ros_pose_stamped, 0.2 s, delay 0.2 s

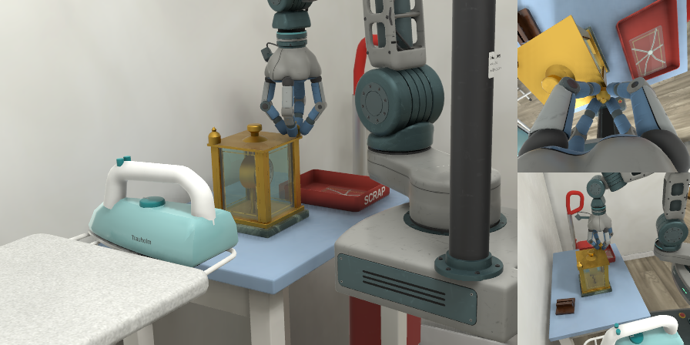R 502 -130 192, 0 0 -100, -88 -48 0, 20, tips 0 -21 157, 20 0 157, 0 19 157, -20 0 157. Base. Camera -613 1124 560, 67 -69 -26, -72 -69 -4
pose: {position: {x: 0.5018, y: -0.1302, z: 0.1923}, orientation: {x: -0.860, y: 0.510, z: 0.000, w: 0.000}}
gripper: {position: 0.0203}
thumb: {thumb_x: 0.0000, thumb_y: -0.0208, thumb_z: 0.1569}
index: {index_x: 0.0200, index_y: 0.0000, index_z: 0.1569}
middle: {middle_x: 0.0000, middle_y: 0.0185, middle_z: 0.1575}
ring: {ring_x: -0.0199, ring_y: 0.0000, ring_z: 0.1571}
base: {forward: 0.0000, left: 0.0000, turn_left: 0.000}

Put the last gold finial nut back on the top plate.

pose: {position: {x: 0.5017, y: -0.1301, z: 0.1909}, orientation: {x: -0.989, y: 0.149, z: 0.001, w: 0.000}}
gripper: {position: 0.0258}
thumb: {thumb_x: 0.0000, thumb_y: -0.0231, thumb_z: 0.1568}
index: {index_x: 0.0225, index_y: 0.0000, index_z: 0.1567}
middle: {middle_x: 0.0000, middle_y: 0.0208, middle_z: 0.1573}
ring: {ring_x: -0.0222, ring_y: 0.0000, ring_z: 0.1569}
